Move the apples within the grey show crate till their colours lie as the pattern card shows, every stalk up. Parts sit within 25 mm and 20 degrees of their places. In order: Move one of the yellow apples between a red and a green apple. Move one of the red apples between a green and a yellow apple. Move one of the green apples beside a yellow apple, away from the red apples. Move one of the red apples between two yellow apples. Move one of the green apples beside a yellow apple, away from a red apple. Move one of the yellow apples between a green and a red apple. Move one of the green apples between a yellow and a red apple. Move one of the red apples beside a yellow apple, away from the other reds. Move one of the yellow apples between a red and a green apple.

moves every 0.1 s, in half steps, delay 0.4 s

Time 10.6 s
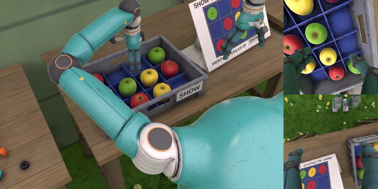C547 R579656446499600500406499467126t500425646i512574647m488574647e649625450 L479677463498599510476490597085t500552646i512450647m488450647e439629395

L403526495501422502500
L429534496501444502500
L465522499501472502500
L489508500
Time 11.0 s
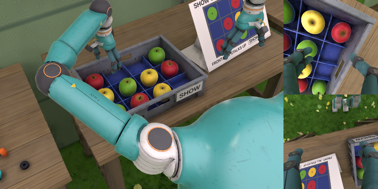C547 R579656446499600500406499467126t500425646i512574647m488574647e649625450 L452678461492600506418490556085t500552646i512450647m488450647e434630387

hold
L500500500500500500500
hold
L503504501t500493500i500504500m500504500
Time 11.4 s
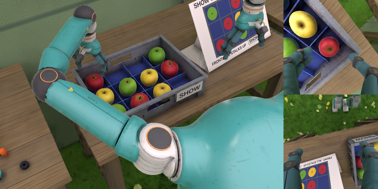C547 R579656446499600500406499467126t500425646i512574647m488574647e649625450 L443683461490599504406490533085t500552646i512450647m488450647e432632386

L503526503498494501500t500492500i500505500m500505500
L503548503498490501500t500494500i500505500
L501558504500492500500t500499500i500505500m500505500
L501558502i500505500m500505500
L502542499t500499500i500505500m500505500e497508499
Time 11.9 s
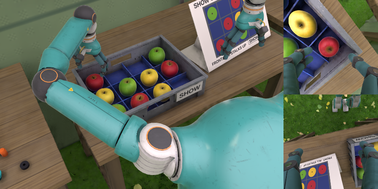C547 R579656446499600500406499467126t500425646i512574647m488574647e649624450 L443685461490599503406490531077t500547646i512452647m488452647e432633386

L502524499t500498500i500505500m500505500
L500510500t500496500i500505500m500505500
Lt500495500i500505500m500505500
Lt500499500i500501500m500501500
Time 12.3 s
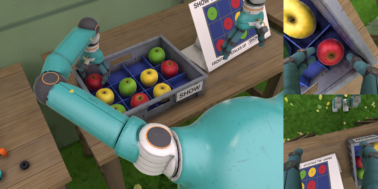C547 R579656446499600500406499467126t500425646i512574647m488574647e649625450 L443696462490599503404490528070t500545646i512458647m488458647e431637387

Lt500495500i500504500m500504500
Lt500489499i500508499m500508499
Lt500486498i500511498m500511498
L500498500
L500480500t500486498i500512499m500512499
L500458500m500511499
L500430500
L505416502
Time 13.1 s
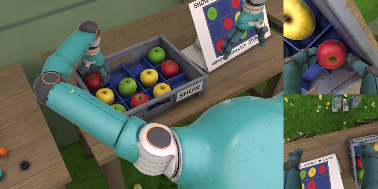C547 R579656446499600500406499467126t500425646i512574647m488574647e649625450 L443698461490599503405490528063t500542646i512462646m488462646e431637387

L527420515500498500500
L552440529500496500500
L575462541498494501500
L591480550498492501500
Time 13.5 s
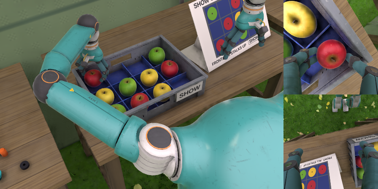C547 R579656446499600500406499467126t500425646i512574647m488574647e649625450 L443687462490599503404490528063t500542645i512462647m488462647e432632387

L597492556500492500500
L597498556500492500500
L599504553500490500500e576494560
L596514552502492499500
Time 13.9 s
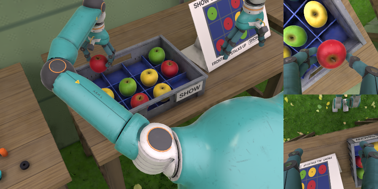C547 R579656446499600500406499467126t500425646i512574647m488574647e649625450 L456675468490599502404490524063t500542645i512462647m488462647e442629398

L577532543503494501500
L553546531500496500500
L528532517500498500500
hold
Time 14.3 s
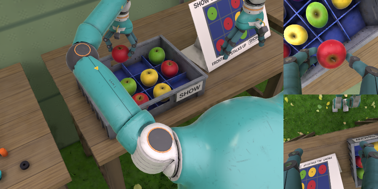C547 R579656446499600500406499467126t500425646i512574647m488574647e649624450 L477675480490599501402490518063t500542645i512462647m488462647e458628412

hold
L499498498502500499500
hold
hold
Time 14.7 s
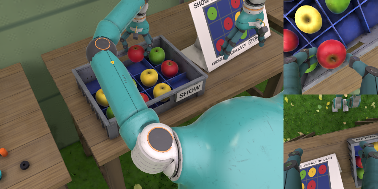C547 R579656446499600500406499467126t500425646i512574647m488574647e649624450 L487683486489599501402489515063t500542645i512462647m488462647e464632417

L498526501
L496552501
L496562500
L498554501500498500500
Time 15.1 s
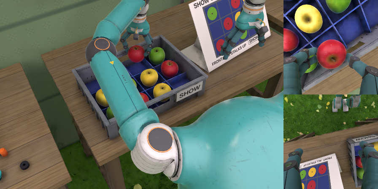C547 R579656446499600500406499467126t500425646i512574647m488574647e649624450 L487682486490599502402489515063t500542645i512462647m488462647e464632416

L500540500
L502522499
L500508500
hold
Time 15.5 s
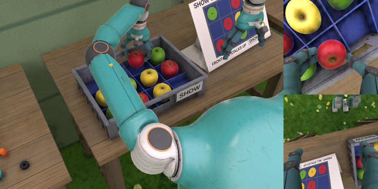C547 R579656446499600500406499467126t500425646i512574647m488574647e649624450 L487693486490599502402490515063t500542645i512462647m488462647e461637417

hold
L499502498t500489499i500509499m500508499
Lt500496500i500503500m500503500
L500502500t500501500i500499500m500499500
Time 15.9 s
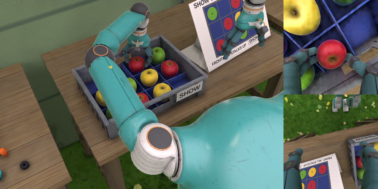C547 R579656446499600500406499467126t500425646i512574647m488574647e649624450 L487697486490599502402489514063t500542645i512462647m488462647e461639417

L500498500t500502500i500498500m500498500
L500486500t500503500i500497500m500497500
L500466500t500504500i500496500m500496500
L500438500t500508500i500490500m500490500
L499418496t500506500
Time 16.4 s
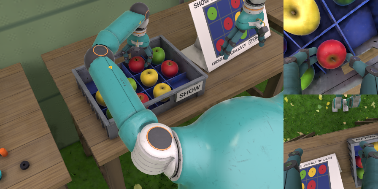C547 R579656446499600500406499467126t500425646i512574647m488574647e649624450 L487697486490599502402490514066t500544646i512461647m488461647e461639417

L494426474500504500500
L486444448500506500500
L476464423500508500500
L470480409500510500500
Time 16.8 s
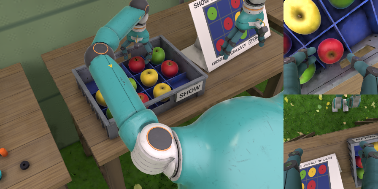C547 R579656446499600500406499467126t500425646i512574647m488574647e649624450 L487688486490599502402489514078t500550646i512454647m488454647e463633416

L470498402498512501500
L472512401498512501500
L477526421497508499500e447498437
L484534444497506499500e462504453
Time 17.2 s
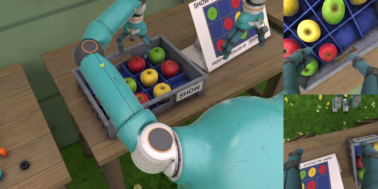C547 R579656446499600500406499467126t500425646i512574647m488574647e649624450 L483677473490599503402489519084t500551646i512450647m488450647e449627405

L493524471
L498508490
hold
L500500500500500500500
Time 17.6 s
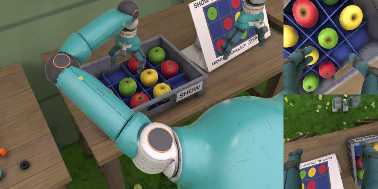C547 R579656446499600500406499467126t500425646i512574647m488574647e649625450 L477680454490599503404489526084t500551646i512450647m488450647e437627392

hold
L500504500t500494500i500504500m500504500
L502526499m500505500
L506550498i500504500m500505500
L504560499i500505500m500505500
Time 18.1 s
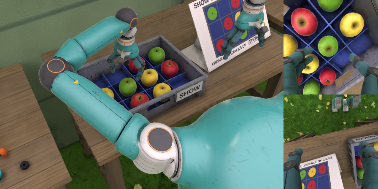C547 R579656446499600500406499467126t500425646i512574647m488574647e649625450 L477682452490599503404489528084t500551646i512450647m488450647e437628391

L500556500m500505500
L499542498t500499500i500505500m500505500
L499524498t500497500i500505500m500505500
L500510500t500496500i500505500m500505500
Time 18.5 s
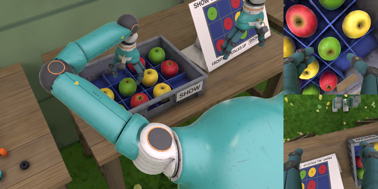C547 R579656446499600500406499467126t500425646i512574647m488574647e649625450 L477691451490599503404489528074t500546646i512455647m488455647e436631392

Lt500496500i500505500m500505500
Lt500495500i500505500m500499500
Lt500498500i500501500m500501500
Lt500493499i500505499m500506499
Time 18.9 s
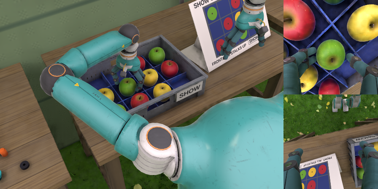C547 R579656446499600500406499467126t500425646i512574647m488574647e649625450 L477697451490599503404489528066t500544646i512460647m488461647e435634392

Lt500488499i500509499m500511499
L500498500t500486498i500511498m500511498
L500482500t500485498i500511499m500512499
L500458500
L500432500
L496416501i500511498
L475420508
L449438514
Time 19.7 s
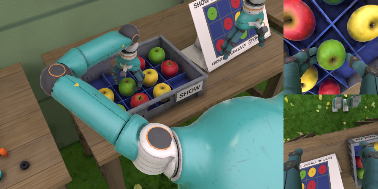C547 R579656446499600500406499467126t500425646i512574647m488574647e649625450 L477695451490599503404490528062t500541646i512463647m488462646e435633392

L425464521e493490481
L407480526e492496484
L400496529500500500500
L403512528
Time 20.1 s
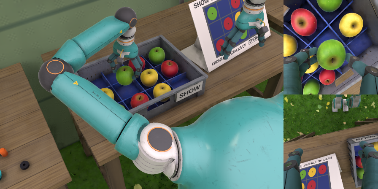C547 R579656446499600500406499467126t500425646i512574647m488574647e649625450 L474678452490599503404489528061t500541646i512463647m488463647e436627389

L421534523
L444544516
L471532507
hold
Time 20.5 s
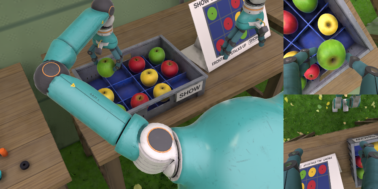C547 R579656446499600500406499467126t500425646i512574647m488574647e649625450 L453675458490600503404490528061t500541646i512463647m488463647e434629387

hold
hold
L501526502
L499552503
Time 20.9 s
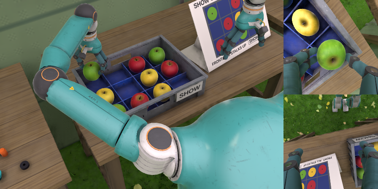C547 R579656446499600500406499467126t500425646i512574647m488574647e649625450 L443682461490599503404490528061t500541646i512463647m488463647e432632387

L499562503
L500556500
L502540499
L502522499
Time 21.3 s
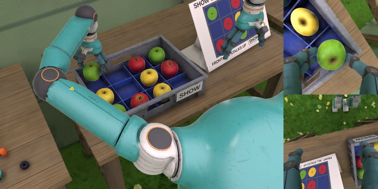C547 R579656446499600500406499467126t500425646i512574647m488574647e649625450 L443686461490599503404489528061t500541646i512463647m488463647e432634387

hold
L500502500
hold
hold
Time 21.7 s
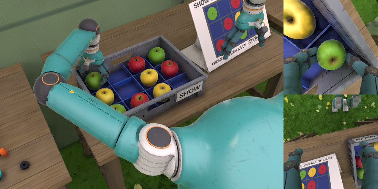C547 R579656446499600500406499467126t500425646i512574647m488574647e649625450 L443697462490599503404489528061t500541646i512463647m488463647e431638387

L500502500t500493499i500505499m500506499
L500504500t500499500i500500501m500501500
Lt500501500i500499500m500498500
L500498500t500502500i500497500m500497500
L500486500t500503500i500496500m500496500
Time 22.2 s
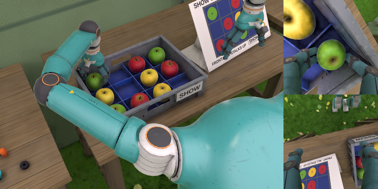C547 R579656446499600500406499467126t500425646i512574647m488574647e649625450 L443697462490599503404489528062t500542645i512463647m488463647e431638387

L500466500t500508500i500491500m500491500
L500438500t500508500i500490500m500490500e507470497
L504418500500502500500t500505500
L528426506500514500500
